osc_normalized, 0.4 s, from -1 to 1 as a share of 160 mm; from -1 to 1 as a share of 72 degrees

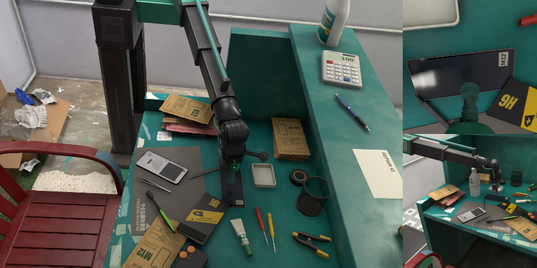R 321 -780 37, 9 -10 -99, 21 -97 11, 40. Camera 204 -1490 909, 1 72 -69, 100 5 7

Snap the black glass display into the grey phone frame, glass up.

[0.024, -0.020, -0.195, 0.057, 0.058, 0.001, 1.00]
